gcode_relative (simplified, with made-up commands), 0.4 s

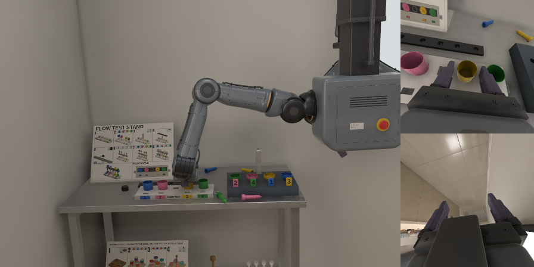R 214 -22 146, -11 -57 -81, 98 -18 0, 94. L 184 669 56, 84 -8 -53, -9 -100 0, 59. Camera -1440 618 606, 98 -1 -20, -2 -100 -5

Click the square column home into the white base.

T2 G91 G1 X-13.1 Y1.0 Z20.9
